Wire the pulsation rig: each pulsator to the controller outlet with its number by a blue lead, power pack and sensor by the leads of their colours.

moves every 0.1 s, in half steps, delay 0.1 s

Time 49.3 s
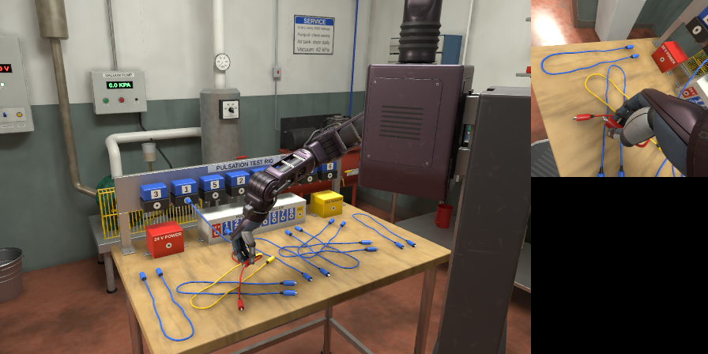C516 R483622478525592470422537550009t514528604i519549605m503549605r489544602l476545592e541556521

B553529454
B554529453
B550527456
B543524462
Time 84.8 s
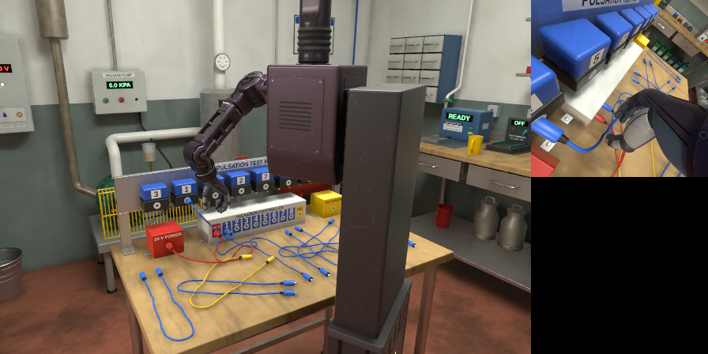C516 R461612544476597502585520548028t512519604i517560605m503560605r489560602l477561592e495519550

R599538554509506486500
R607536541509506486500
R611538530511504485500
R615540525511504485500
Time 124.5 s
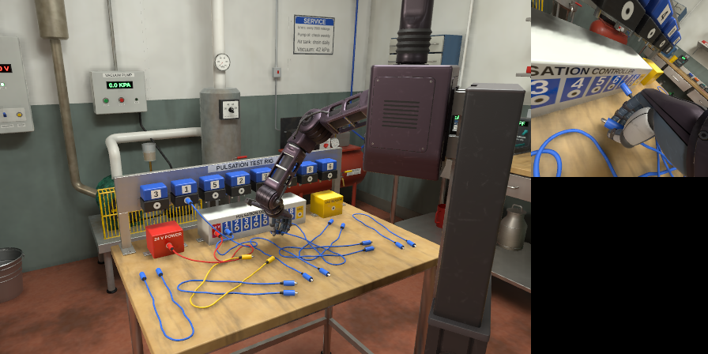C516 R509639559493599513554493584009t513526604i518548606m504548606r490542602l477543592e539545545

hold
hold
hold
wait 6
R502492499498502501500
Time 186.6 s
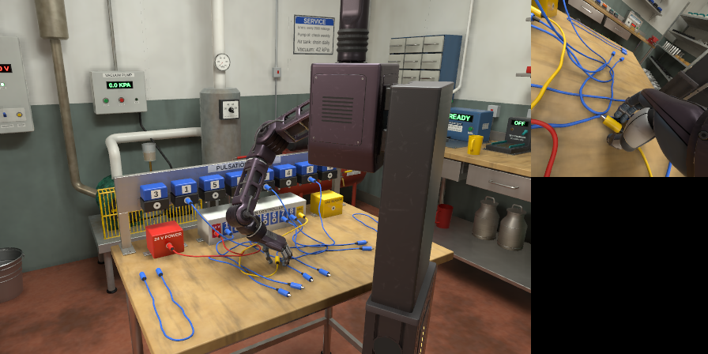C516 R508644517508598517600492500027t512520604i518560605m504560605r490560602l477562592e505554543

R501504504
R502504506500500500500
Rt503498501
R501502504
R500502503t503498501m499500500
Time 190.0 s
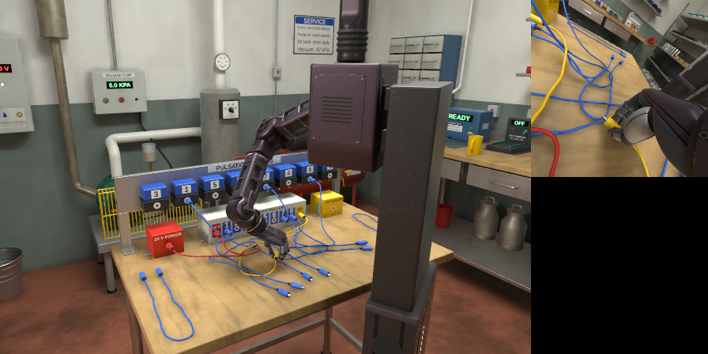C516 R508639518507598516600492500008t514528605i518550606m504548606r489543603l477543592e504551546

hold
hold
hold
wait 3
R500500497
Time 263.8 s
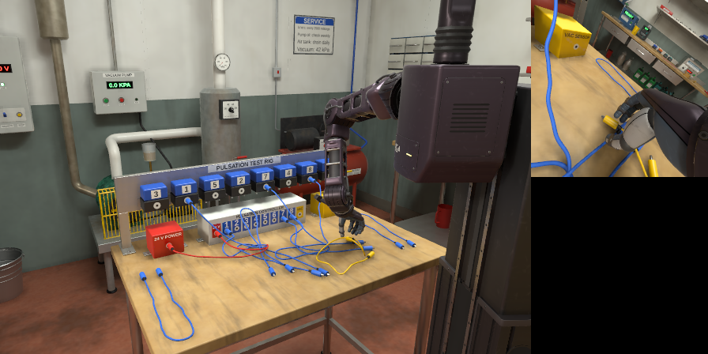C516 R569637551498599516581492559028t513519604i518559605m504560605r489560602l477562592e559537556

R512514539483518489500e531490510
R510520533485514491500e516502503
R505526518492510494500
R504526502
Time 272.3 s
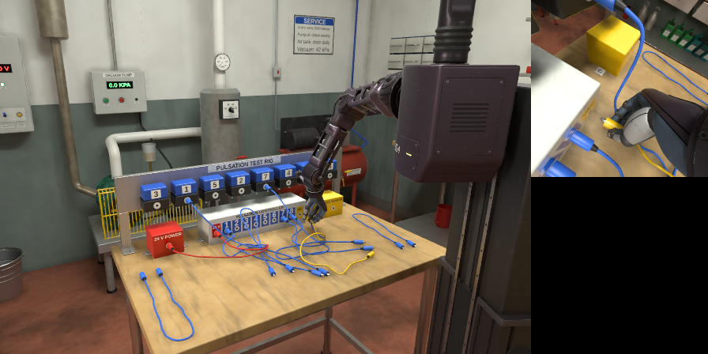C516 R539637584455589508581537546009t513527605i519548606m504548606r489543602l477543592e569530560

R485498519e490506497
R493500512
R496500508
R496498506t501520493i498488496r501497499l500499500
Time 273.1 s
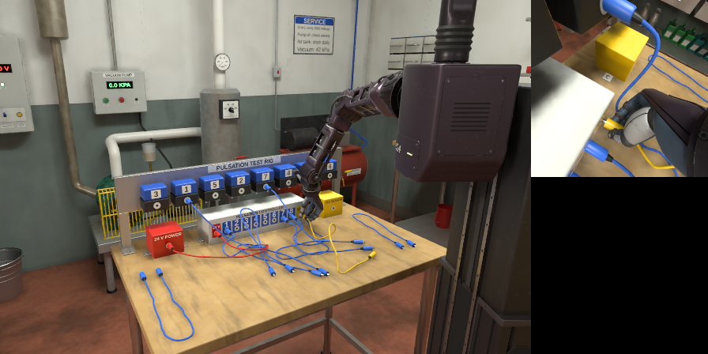C516 R537637587454588509581537546009t512527605i518548606m504548606r489542603l477543592e567531559

R496500502t505535482i498480490m500489495r501495498
R494500502t506538478i498477488m500487494r501494497
R492500504t506539478l500499500
R492500506
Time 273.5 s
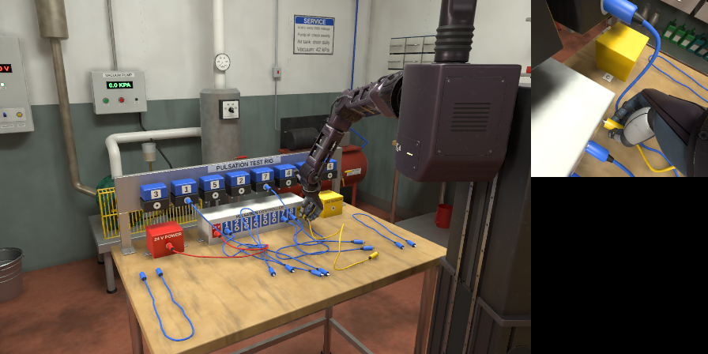C516 R536637588454588509581537546007t512528604i518547606m502547606r489541602l476542592e567532559

R490500509t506539478i497476489m502487494l500498500
R488502509
R487502511
R485502513t507540477i497475487m503487493
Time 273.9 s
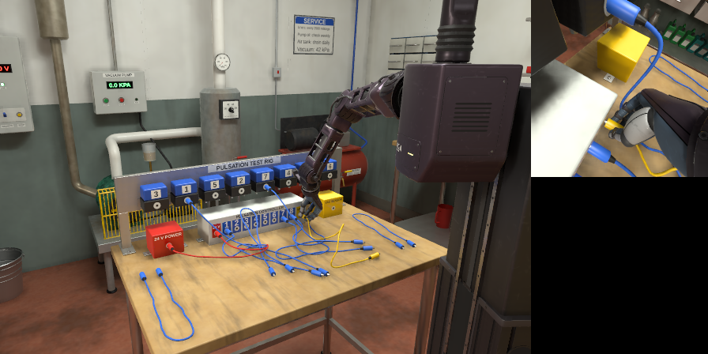C516 R536637589454588510581537546007t511528604i518547607m501547606r489541602l475541592e566532559

R485502511
R488502509
hold
R491502511
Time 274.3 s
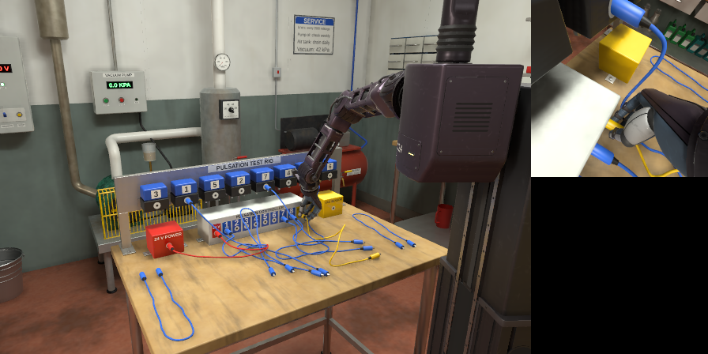C516 R536637589454588509581537546007t511527604i518547606m500546606r489541602l475541592e566533559

hold
R494502504
R498502498
R502502492
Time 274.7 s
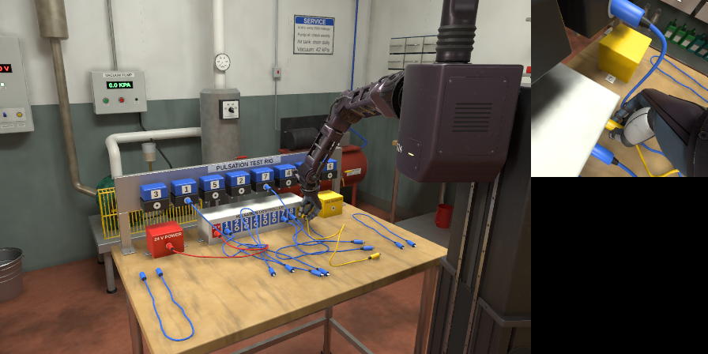C516 R536637589454588510581537546007t511527605i518547606m500546606r489541602l475541592e566532559

R503500488
R503500488
hold
hold
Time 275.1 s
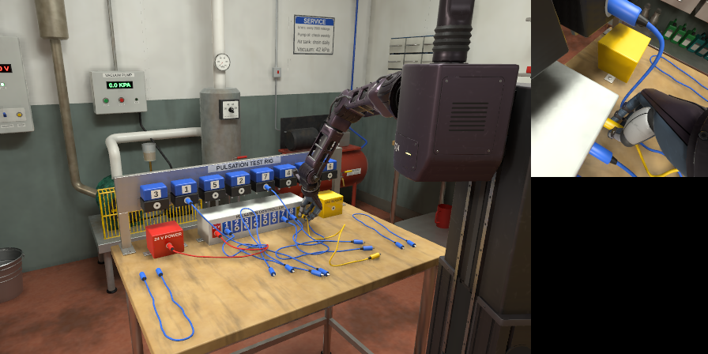C516 R536637589454588510581537546007t513527605i519547606m500546606r489541602l477541592e567531559

hold
R500498496500500500500
hold
R502498496
hold
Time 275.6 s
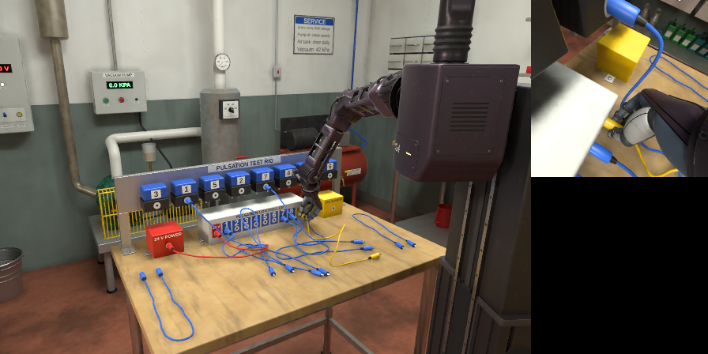C516 R536636589453588510580537546007t513527605i519547606m500546606r489541602l477540592e567531559

R500498498500500500500
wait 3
Rt505540478i497475488r501496498
Rt503529487i498484493m503494496r500502500l498505501
Rt501507497i499501498m502505499r500514502l498512501
Rt500493500i499512500m502511500r500515501l499518500
Rt500490500i498512499m501512499r501512500l501518499
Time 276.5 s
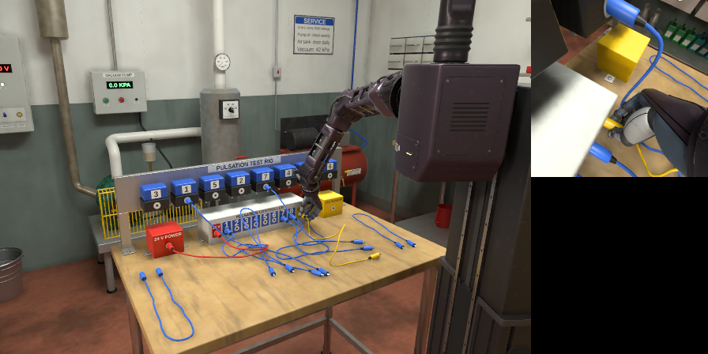C516 R536636588453588510580537546010t513528604i520550606m502550606r489548603l475548593e567531559

Rt500489500i498510499m501510500r501509499l502510499
Rt500495500i499503499m501504500
Rt500499500
hold
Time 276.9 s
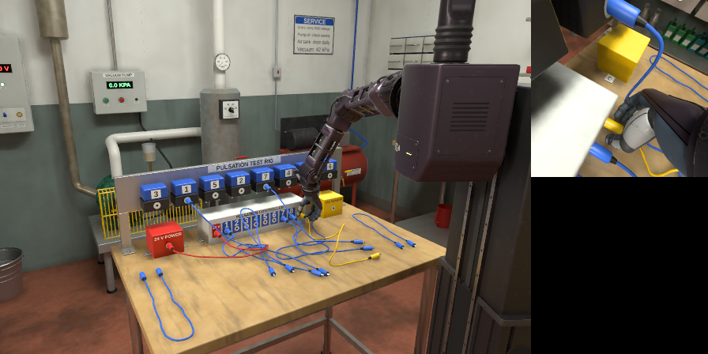C516 R536636589453588510580537546030t513518604i517560605m503560605r490560602l477561592e567531559

R504498492
R507494488
R515484483498500500500
R521474477498502500500
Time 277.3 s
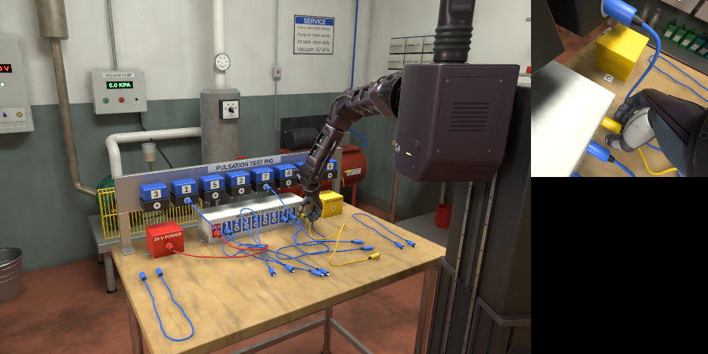C516 R537636587454588510580537546029t513519604i517560605m503560605r490560602l477561592e569530560

R532464460498508498500
R541458446498518498500
R544454433496534498500
R542454427494548498500
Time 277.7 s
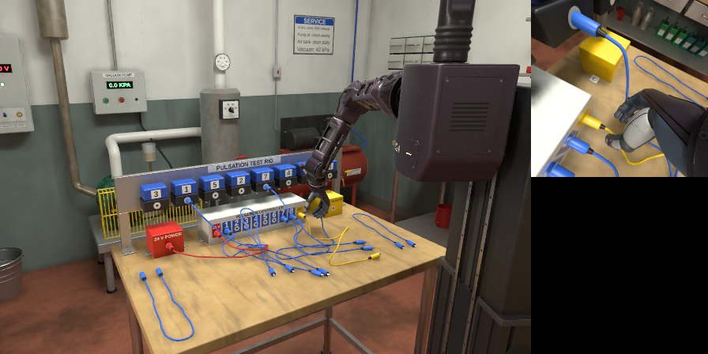C516 R544628579455589513585537538029t513519604i517560605m504560605r490560602l477561592e577522562

R542458427494560494500
R542464425491568490500
R544478421489570481500
R545492417486566473500
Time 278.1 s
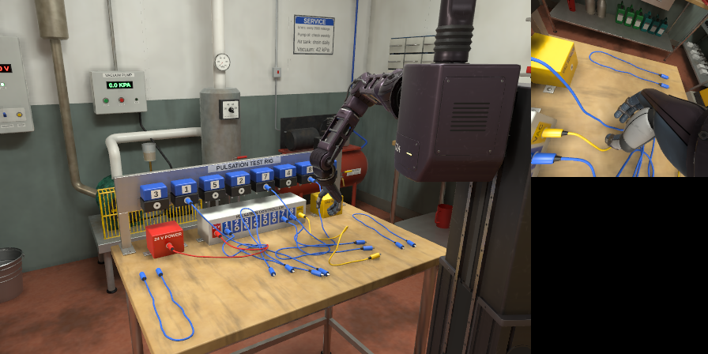C516 R555619562472592527594531489029t513519604i517560605m504560605r490560602l477561592e581519562

R545506411482562467500
R547516411478560463500
R547524417476554467500
R542526429476546473500
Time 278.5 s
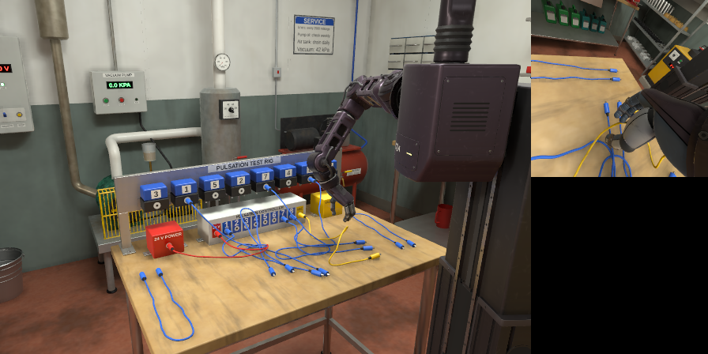C516 R565621546502598520587508452029t513519604i517560605m504560605r490560602l477561592e575524561

R535526444483534481500
R524522463489520491500
R515516479494508496500
R507510490
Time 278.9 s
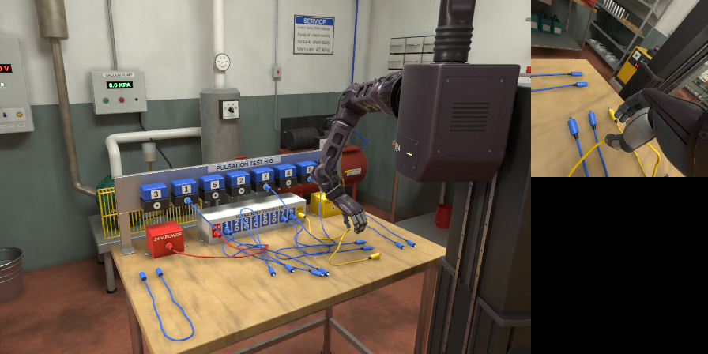C516 R572626536516598508575493435029t513519604i517560605m504560605r490560602l477561592e572528561

hold
hold
R500500498500502500500
R502502496502506500500
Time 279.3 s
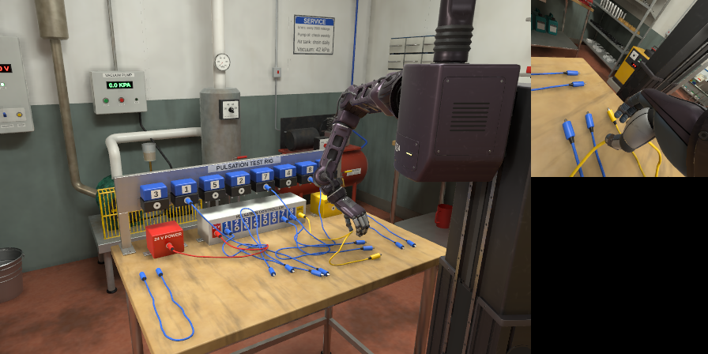C516 R573627535516598507575492434029t513519604i517560605m504560605r490560602l477561592e572528561

R506508492502510498500
R515520481504522496500
R522530473508534492500
R528536468507542490500
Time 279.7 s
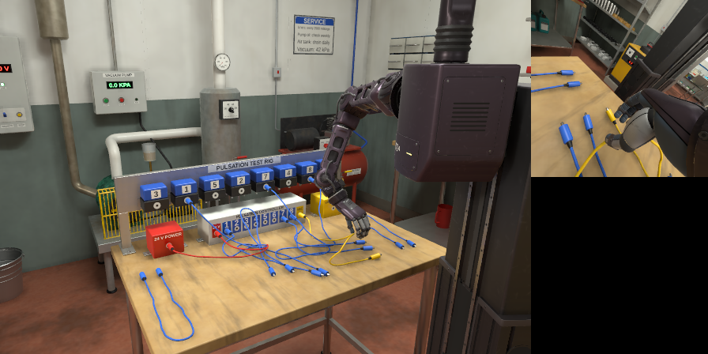C516 R575630533519598507566492425029t513519604i517560605m504560605r490560602l477561592e571531560

R530538468507544490500
R530540468508542492500e485530491
R526538470506536492500
R519534477502526494500
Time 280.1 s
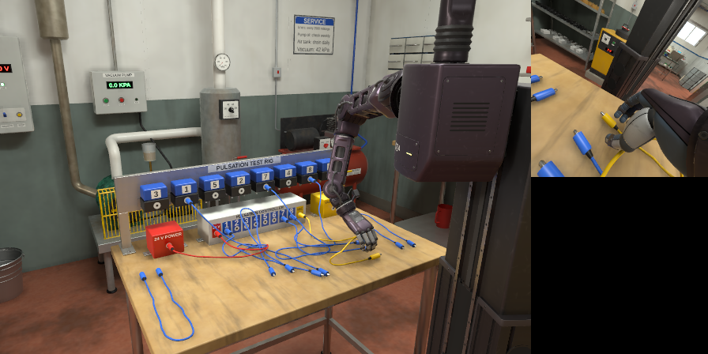C516 R582639526528596505540493409029t513519604i517560605m504560605r490560602l477561592e568537558

R517528483500514496500
R509518487
R506510492
hold
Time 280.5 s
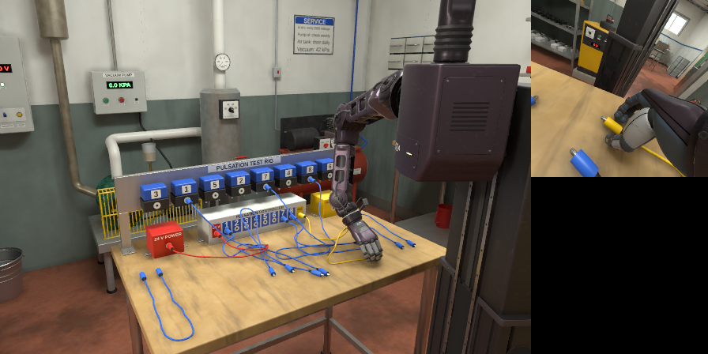C516 R585644523531595502531492405029t513519604i517560605m504560605r490560602l477561592e567541557

hold
Rt500505500i500495500m500495500r499496500l500495500
hold
Rt500505500i500495500m500495500r500496500l500495500
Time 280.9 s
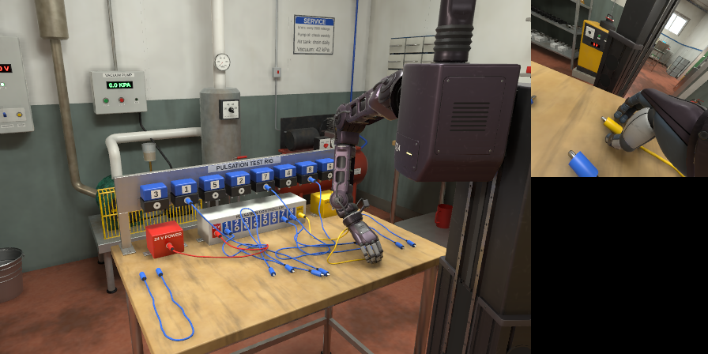C516 R585644523531595502531492405022t513522604i517556605m504556605r489559602l477558592e567541557

Rt500504500i500495500m500494500r500495500l500495500
Rt500504500i500495500m500495500l500495500
Rt499504500i500495500m500494500r500495500l500495500
Rt499504500i500495500m500494500r500501500l500495500
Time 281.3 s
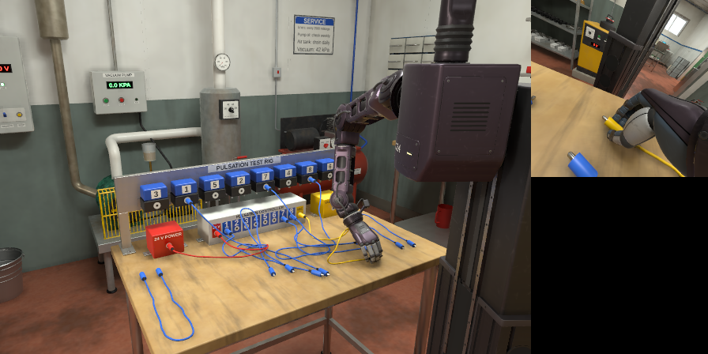C516 R585644523531595502531491405012t513526605i517551606m504550606r489556602l477552592e567541557

Rt500499500i500499500m500494500r500501500l500495500
Rt500504499i500497499m500499499r500499500l500495500
Rt501512496i500494498m500498498r500499500
Rt502519494i500492497m500497498r500498499
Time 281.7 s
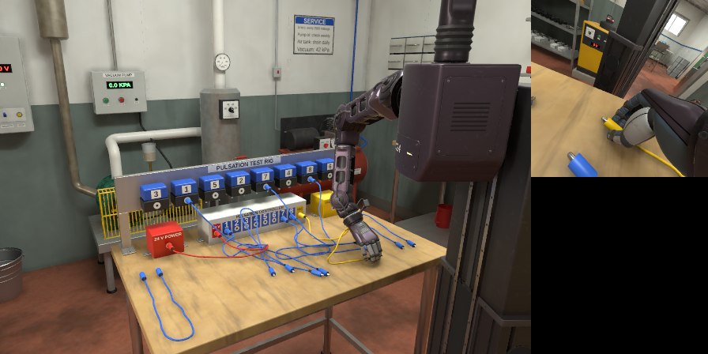C516 R585644523531595502531492405010t513526605i518550606m504549605r490556602l477546592e567541557

Rt502519494i499491497m500495498r500498499
Ri499490496m500494497
R498496500i499489496l500499500
R498490500t501516494
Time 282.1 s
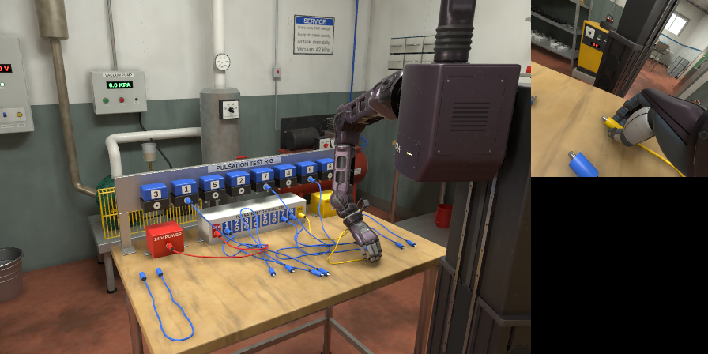C516 R585644523531595502531492405009t513528604i517550606m503549605r490554601l477545592e568541557

R500478498t501514495i500490497m500494498
R500470498t501511496i500492497m501495498r500501501
R500472496
R500482498
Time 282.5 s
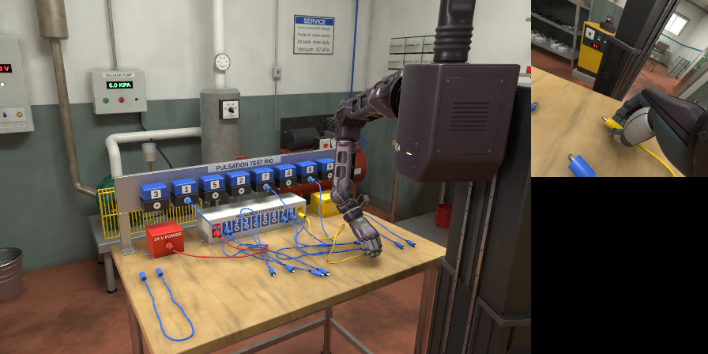C516 R585639523531595502531492405009t513528604i518550605m504549605r490555602l477545592e569537559

Rm500495498r500499500
hold
hold
hold
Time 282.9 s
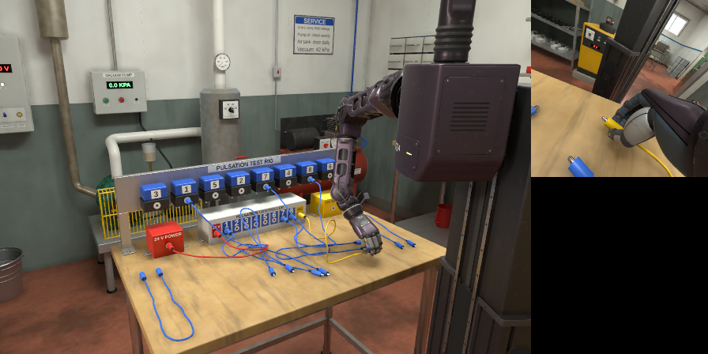C516 R585638523531595502531492405009t513527604i518550605m504549605r490554602l477545592e570536559

R498498496502496500500
R494496496504492502500
R484492497506480504500
R476486497508468506500
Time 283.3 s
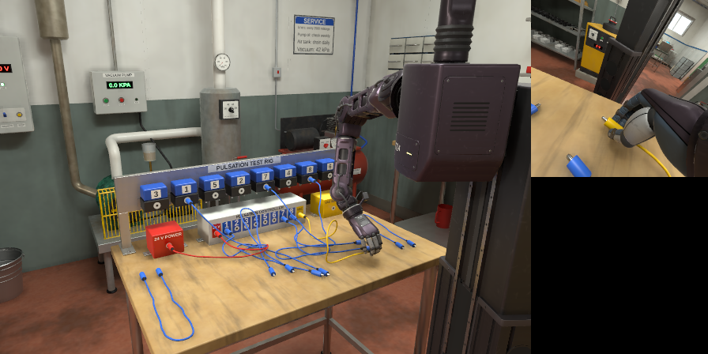C516 R584637523529595507538495408009t513527604i518550605m504549605r490554602l477545592e569535559

R468482498513452509500
R462478498517442515500
R456476501517436519500t501513496r500499500
R454476503515434521500t501512496
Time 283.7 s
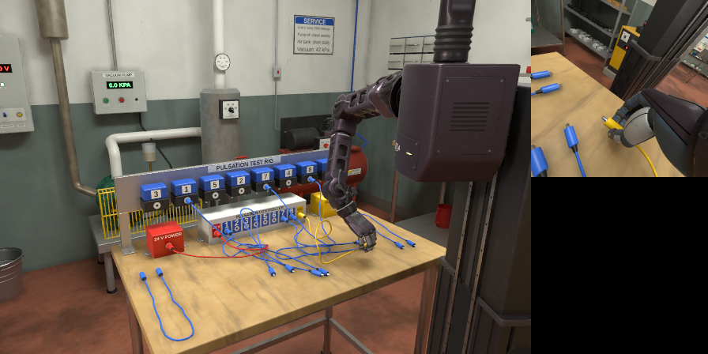C516 R576633524513596525571509430009t513527604i518550605m504549605r490554602l477545592e565534558

R454476503511432521500
R454476503509432524500t501513496r500499500
R456478503505434524500t501512496
R460478504503438522500r500499500
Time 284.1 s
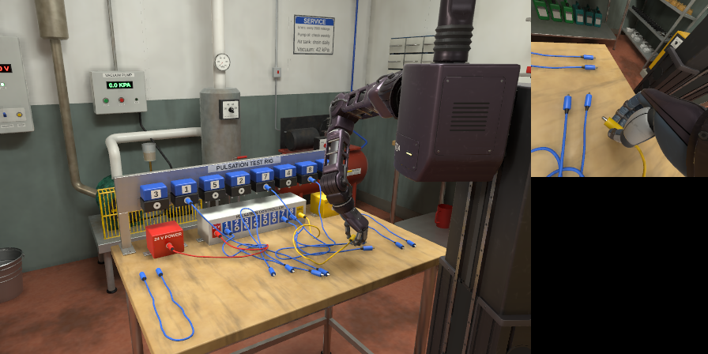C516 R564628525479593530593528477009t513528604i518550605m504549605r490553602l477545592e563534558

R466482504501446520500
R474486503501458516500r500499500
R484490501500474508500
R492494500500486504500
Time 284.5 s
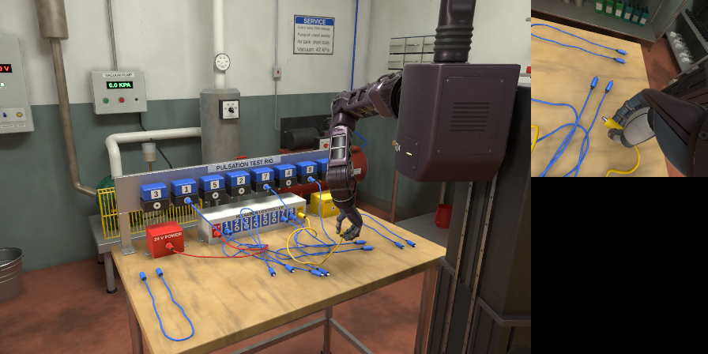C516 R559625526464591523593536501009t513528604i518550605m504549605r490552602l477545592e565533559

R496498498500494502500
R500500498
hold
hold
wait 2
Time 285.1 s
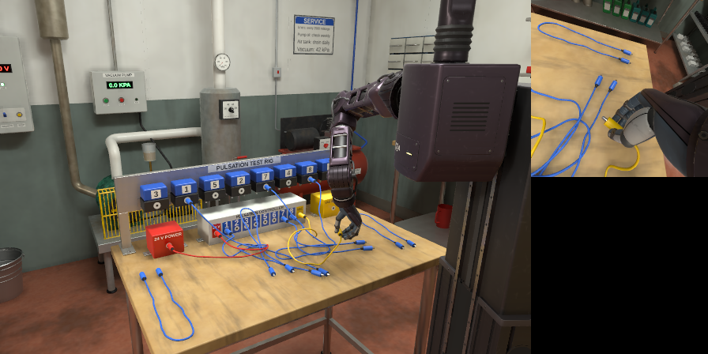C516 R558625526463590522593537504009t513528604i518550605m504549605r490552602l477545592e565532559

B501499494
B504499484
B507498473
B510496462
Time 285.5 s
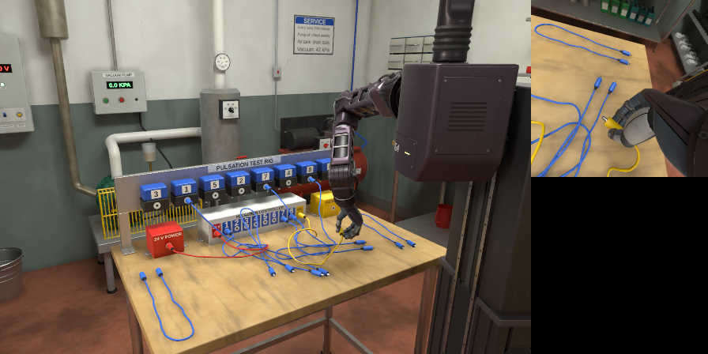C516 R561625528464590524593537498009t513528604i518550605m504549605r490552602l477545592e568532560

B512495452
B515494443
B517493436
B518492430
